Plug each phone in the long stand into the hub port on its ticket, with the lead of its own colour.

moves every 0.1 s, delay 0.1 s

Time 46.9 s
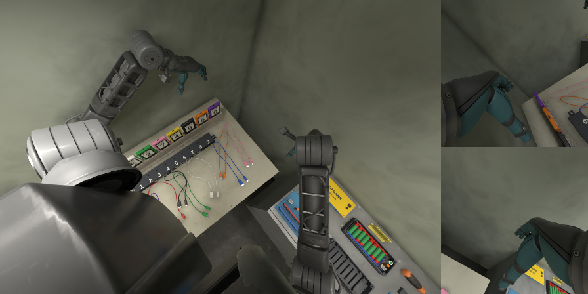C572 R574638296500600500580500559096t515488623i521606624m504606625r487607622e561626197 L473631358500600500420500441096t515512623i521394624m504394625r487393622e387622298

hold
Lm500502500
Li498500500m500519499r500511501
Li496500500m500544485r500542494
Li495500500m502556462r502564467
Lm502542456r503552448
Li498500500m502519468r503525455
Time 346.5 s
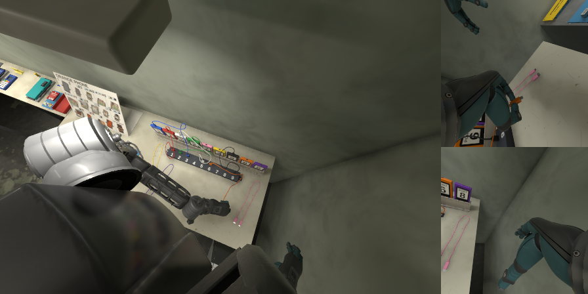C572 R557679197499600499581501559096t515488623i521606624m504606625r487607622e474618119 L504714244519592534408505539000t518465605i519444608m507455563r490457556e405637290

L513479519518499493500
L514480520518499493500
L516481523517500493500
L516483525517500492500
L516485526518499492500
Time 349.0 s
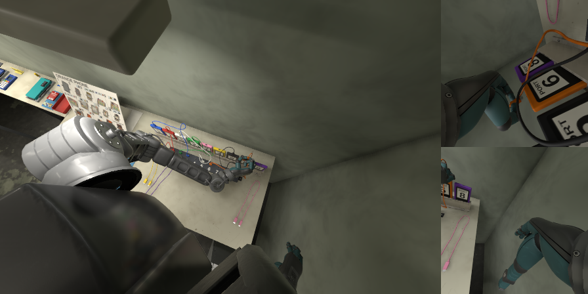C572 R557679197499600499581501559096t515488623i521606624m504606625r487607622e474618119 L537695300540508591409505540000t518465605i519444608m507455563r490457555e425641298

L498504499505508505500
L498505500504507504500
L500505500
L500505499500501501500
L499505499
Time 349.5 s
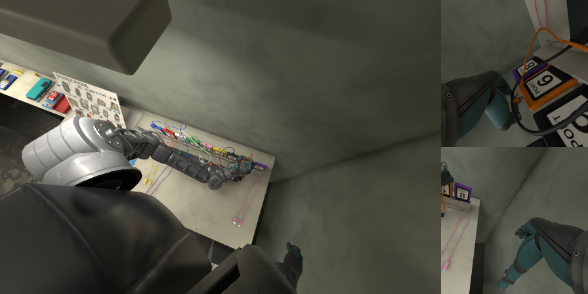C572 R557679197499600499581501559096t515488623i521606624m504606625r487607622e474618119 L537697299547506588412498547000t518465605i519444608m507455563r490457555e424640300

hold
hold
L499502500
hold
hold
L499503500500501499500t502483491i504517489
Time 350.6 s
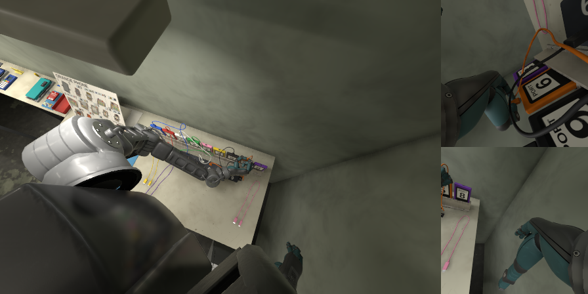C572 R557679197499600499581501559096t515488623i521606624m504606625r487607622e474618119 L536699299557506582418503557000t515464605i518444609m507455563r490457555e424638305

L497504502493508504500
L498504503492502506500
L498504501493495505500
L498505501496489503500
L497506499501486500500
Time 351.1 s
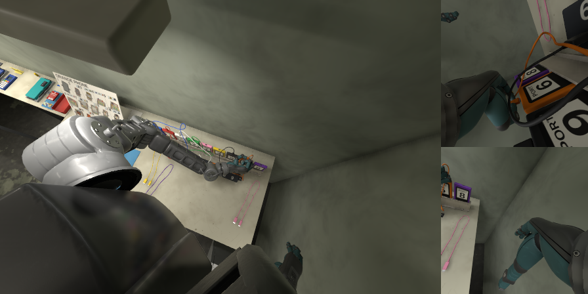C572 R557679197499600499581501559096t515488623i521606624m504606625r487607622e474618119 L537699300560518578420505560000t515463605i518443609m507455563r490457555e422636307

L496506498505488498500
L496505498508494498500
L495504499508502498500
L495504500505507499500
L496504501499508501500
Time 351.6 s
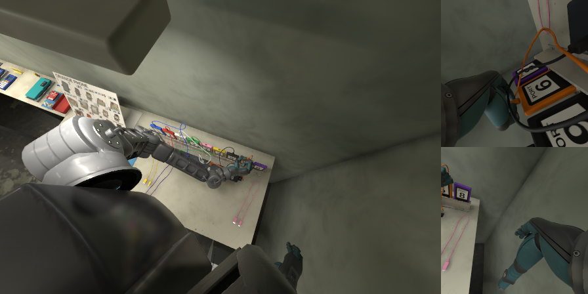C572 R557679197499600499581501559096t515488623i521606624m504606625r487607622e474618119 L536699299553508585415504552000t515463605i518443609m507455563r490457555e425639303

L497505501497507502500
hold
L497505501499501501500
hold
hold
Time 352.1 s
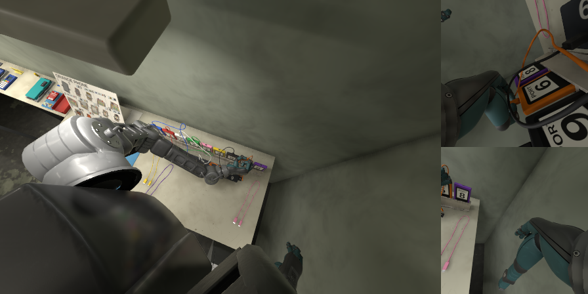C572 R557679197499600499581501559096t515488623i521606624m504606625r487607622e474618119 L537700299559511580419505558000t515463605i518443609m507455563r490457555e424637306

hold
L497504500499499502500
L497505501498497502500
L497506501499499501500
L496506500502504500500
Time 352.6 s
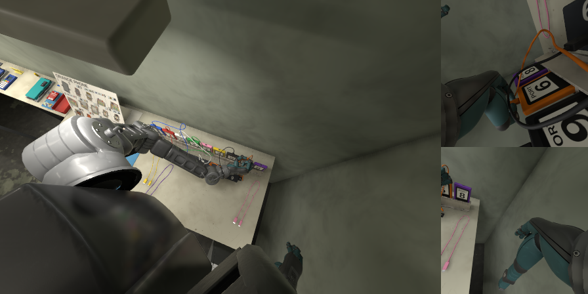C572 R557679197499600499581501559096t515488623i521606624m504606625r487607622e474618119 L537700300557513581418505557000t515463605i518444609m507455563r490457555e424638305

L495506500503505500500
L496506500501501501500
L497505500500498501500
hold
L496505500
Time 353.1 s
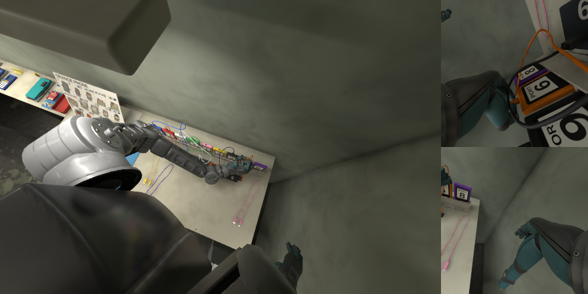C572 R557679197499600499581501559096t515488623i521606624m504606625r487607622e474618119 L537700299559511580419504558000t515463605i518443609m507455563r490457555e424637306

hold
hold
L499500500t505486492i504516489m500500501r500501501
L500500501t504494497i502507494m500501505r500502504
Lt502504500i500495498m500502508r500503507
L500501501t501508502i499491499m500500506r500501505
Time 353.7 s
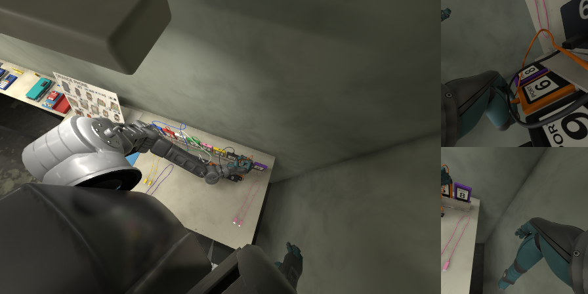C572 R557679197499600499581501559096t515488623i521606624m504606625r487607622e474618119 L537699300559511580419504558000t516464605i519442608m507456567r490459559e424637306

L499500499t501509503i498491500m499500506r500501506
L499499499t501506502i499493501m499500505r500500505
Li500498501
L500499500t500500499i500501500r500500502
Lt500499499
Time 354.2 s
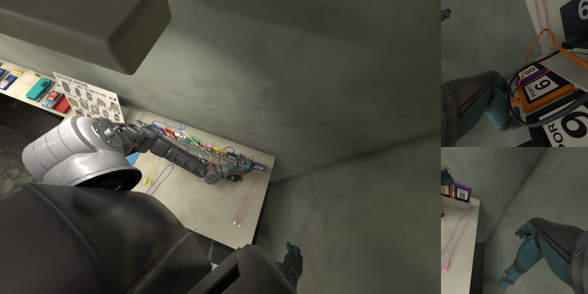C572 R557679197499600499581501559096t515488623i521606624m504606625r487607622e474618119 L537699299559511580419504559012t518473607i518433608m506457575r490459566e424637306

hold
L499500499
L497500496
L495499492
L492498487498500501500
L490498484495499502500
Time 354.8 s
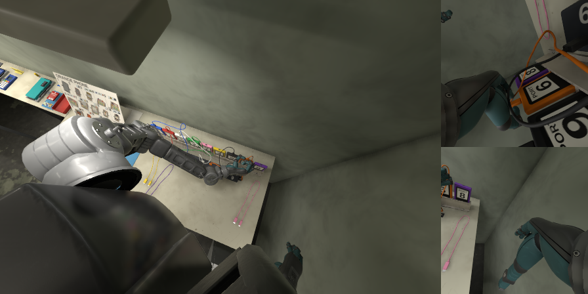C572 R557679197499600499581501559096t515488623i521606624m504606625r487607622e474618119 L535699297559511580419504559011t518472606i517434608m506457575r490460566e422637305

L490498484490498504500
L492498484486497506500t500502500i500498500
L493498483483497507500
L494499480482497508500
L494500479482497508500
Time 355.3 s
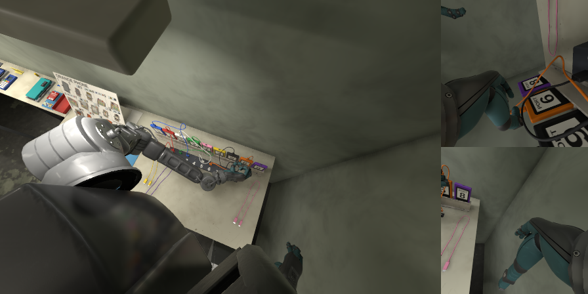C572 R557679197499600499581501559096t515488623i521606624m504606625r487607622e474618119 L530699289553534577416508554013t518473606i517432608m506457575r490460566e415636303

L495501478482497508500
L495503476482497508500
L495504475482497507500
L496506474482497507500
L496508473482497508500e504503497
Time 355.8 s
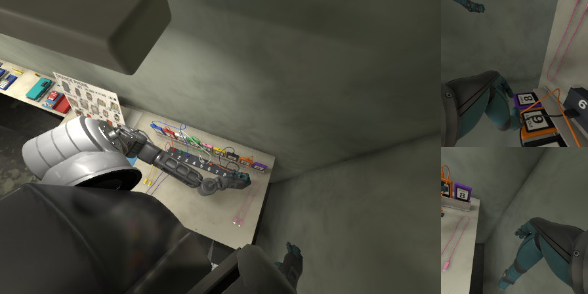C572 R557679197499600499581501559096t515488623i521606624m504606625r487607622e474618119 L527701276542564564412512546014t518473606i517432608m506457575r490460566e413637299

L498509471482497508500
L498510470482497508500
L498511469482497508500
L498513469482497508500
L500515469482497508500
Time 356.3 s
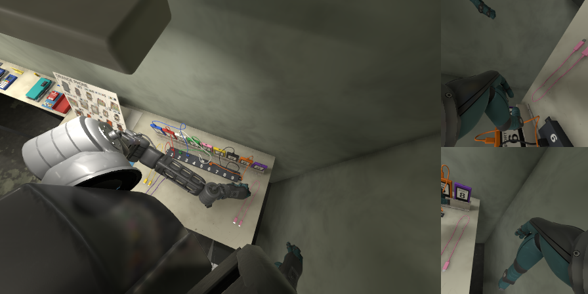C572 R557679197499600499581501559096t515488623i521606624m504606625r487607622e474618119 L525707260528586542408512537014t518473606i517432608m506457575r490460566e417640296

L500517468482497508500
L501518469482497507500
L500519470482497507500
L501520472482497508500
L502521473482497508500
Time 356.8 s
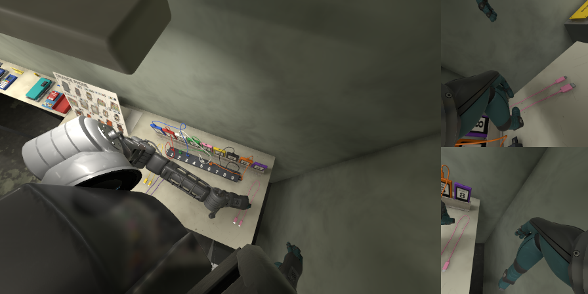C572 R557679197499600499581501559096t515488623i521606624m504606625r487607622e474618119 L525716243514598513405510529014t518473606i517432608m506457575r490460566e423643291

L502522476482497508500
L501523478482497507500e521502501
L502524481483498507500e522502502
L502526485486498506500e521502499
L501523488491499504500
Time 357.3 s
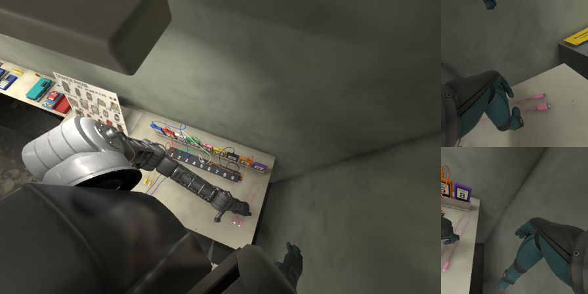C572 R557679197499600499581501559096t515488623i521606624m504606625r487607622e474618119 L525728230500599483403504523014t518473606i517432608m506457575r490460566e433645289

L500519494
L500512497
L500506499
hold
hold
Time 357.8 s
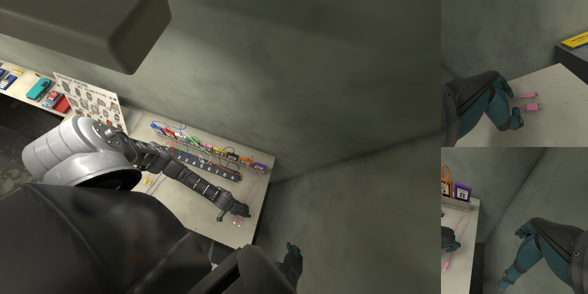C572 R557679197499600499581501559096t515488623i521606624m504606625r487607622e474618119 L525735227498598478402503522014t518473606i517432608m506457575r490460566e436645287

hold
L496502495
L492505490501499499500
L489513486
L489519487
L493517492500499500500
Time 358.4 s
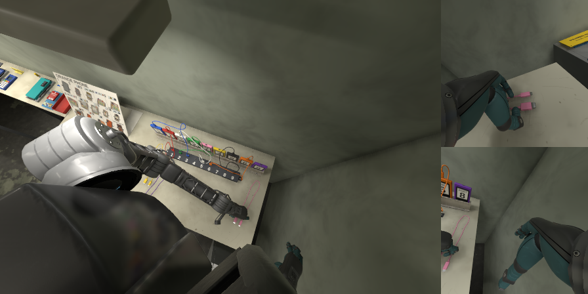C572 R557679197499600499581502559096t515488623i521606624m504606625r487607622e474618119 L522739223499598479402504521014t518473606i517432608m506457575r490460566e434646281

L496512496
L495506499
L494503500500502500500
L495502498500508500500
L497501498500514500500t499502501
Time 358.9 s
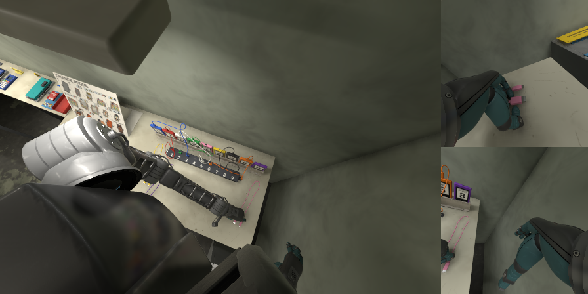C572 R557679197499600499581501559096t515488623i521606624m504606625r487607622e474618119 L520743221499598478403504522013t518472605i517432608m506457575r490460566e435646280

L499501500501511500500
L499502501
L498502500500501501500t499502502
Lt500497502i500505500
Lt501497501
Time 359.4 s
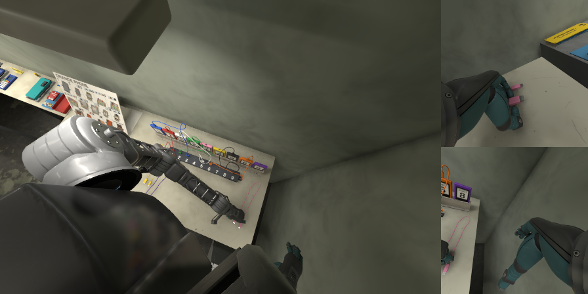C572 R557679197499600499581501559096t515488623i521606624m504606625r487607622e474618119 L519743221496598479406504534013t517473606i517432608m506457575r490460566e440645286

Lt500496501i500505500
L499502500i501505500
Li501505500
Lt500498501i500505500
Lt500503501i500505500
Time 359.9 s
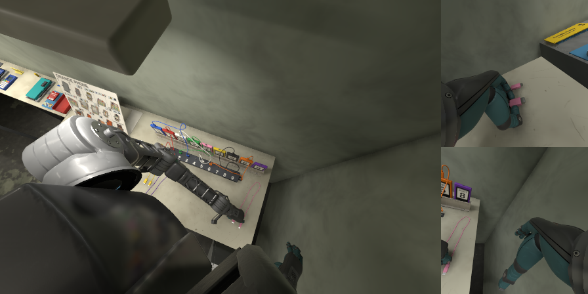C572 R557679197499600499581501559096t515488623i521606624m504606625r487607622e474618119 L519743221496598479406503534006t517469606i518440608m506457575r490460566e440645286

Lt501500500i500501499
Lt501497499i501503498m500500498r500500498
Lt501494498i501504497m500500497r500500497
hold
Lt500495498i501506497m500500497r500500497
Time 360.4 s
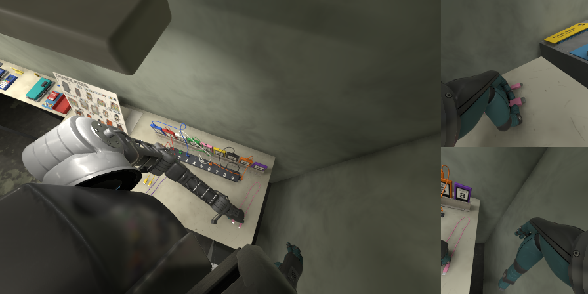C572 R557679197499600499581501559096t515488623i521606624m504606625r487607622e474618119 L519743221496598479406503534004t518468606i518441608m506457572r490460564e440645286

Lm500500497r500500497
Lm500500497
Lm501500497r500500497
hold
Lt499497498m500500497r500499497
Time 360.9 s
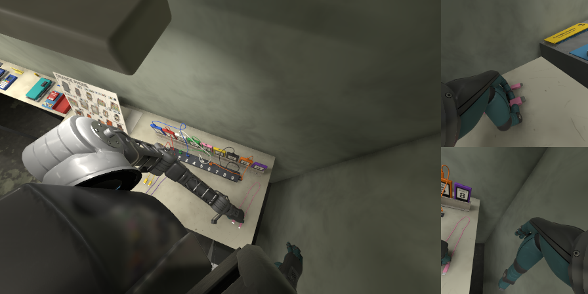C572 R557679197499600499581501559096t515488623i521606624m504606625r487607622e474618119 L519743221496598479406504534004t519467606i518440608m507457568r490459560e440645286

hold
Li501507497m500500497r500499498
hold
Lm500499498r500499498
L500501500t499495498i501509496r500499499
L500496501t499490495i502513493m500499500r500499500
L499491501t500487493i503516491
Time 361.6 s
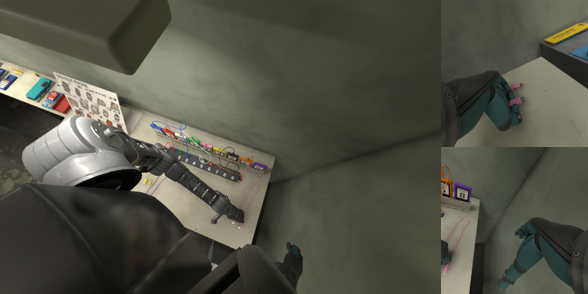C572 R557679197499600499581501559096t515488623i521606624m504606625r487607622e474618119 L519742221496598479406503534004t518467606i518440608m506456564r490457556e439645286

L498486502505500498500t500488494i503515491m500499499r500499500
L497483504510500496500t500493496i502511494
L494482506514499495500t500495497i501508495r500500499
L494482511517499494500i500508495
L492483514518499494500t500494497i502509495e473498489
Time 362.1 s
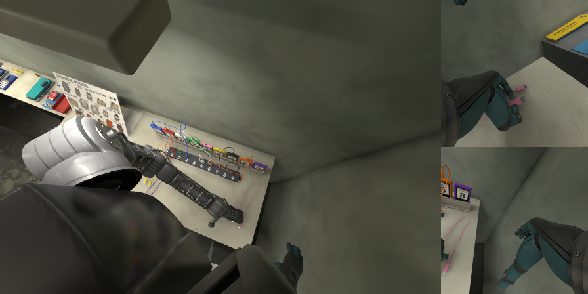C572 R557679197499600499581501559096t515488623i521606624m504606625r487607622e474618119 L518734225503600497406504534004t518467606i519441609m506455563r490457556e428645282

L491484518518499494500t500492496i502511494
L490485521518499494500t500491495i502512493
L489487522518499493500t500492496i501511494
L489489524518499493500t500491495i501512493
L488491527518499494500t501489494i502513492
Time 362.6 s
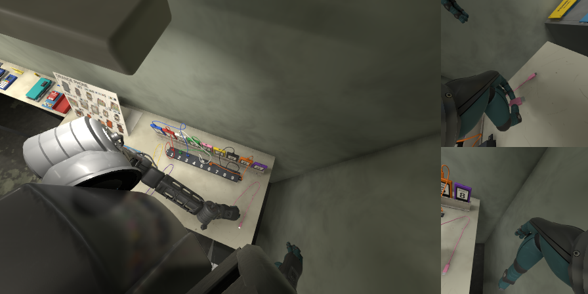C572 R557679197499600499581502559096t515488623i521606624m504606625r487607622e474618119 L513727237514595528406505533004t517467606i519441609m506455563r490457556e415643280

L488492528518499494500t501490495
L487493530518499494500t500492496i500511493
L488494531518499494500t500495497i499508495e489495507
L488496532519499494500
L488497533519499493500t500495497
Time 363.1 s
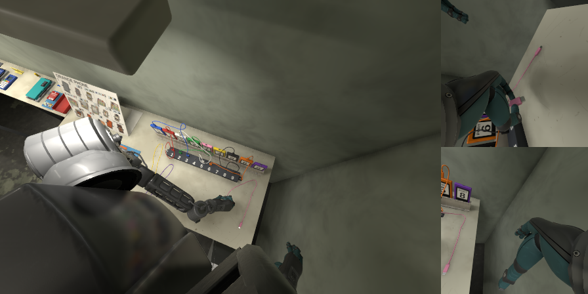C572 R557679197499600499581501559096t515488623i521606624m504606625r487607622e474618119 L507723253523579556405505532004t518467606i518441609m506455563r490457556e408641282

L488498534518499494500
L488500534518499494500
L489501534518499494500
L490502533518499494500
L491503533518499494500
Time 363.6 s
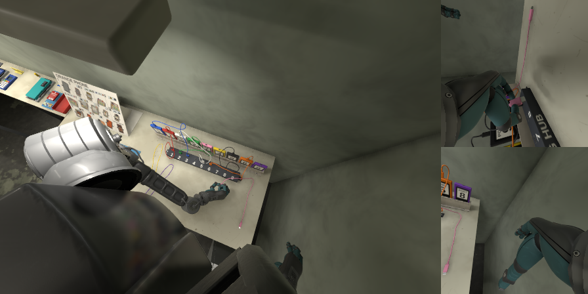C572 R557679197499600499581501559096t515488623i521606624m504606625r487607622e474618119 L501722272529555578405505532004t518467606i519441609m506455563r490457556e406639285

L492504532518499494500
L493505532517499494500
L495506534514499495500
L496506535511499496500
L497506529
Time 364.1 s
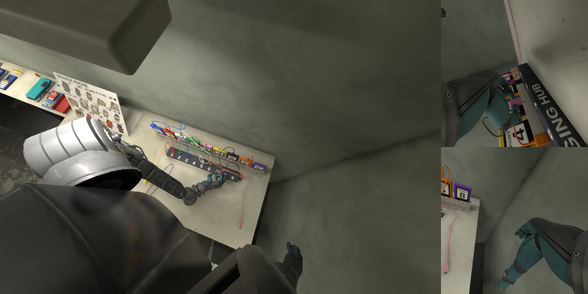C572 R557679197499600499581501559096t515488623i521606624m504606625r487607622e474618119 L498724289532529590405506532004t518467606i519441609m506455563r490457556e411640288

L499505521502500500500
L500504511t500493497i501509496
L500502505
hold
hold
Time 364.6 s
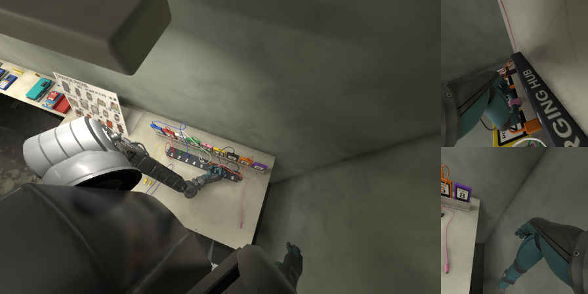C572 R557679197499600499581501559096t515488623i521606624m504606625r487607622e474618119 L498725295532527591405505532004t517467607i518441609m506455563r490457556e412640290

hold
hold
hold
hold
hold
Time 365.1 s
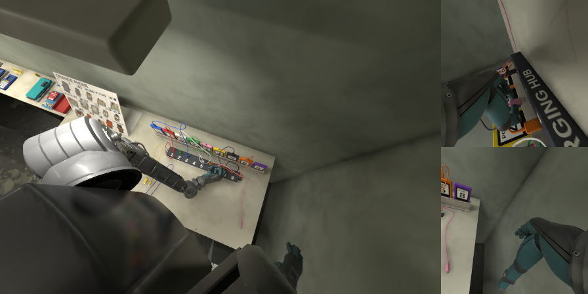C572 R557679197499600499581501559096t515488623i521606624m504606625r487607622e474618119 L498725295532527591405505532004t517467607i518441609m506455563r490457556e412640290

hold
hold
hold
hold
hold
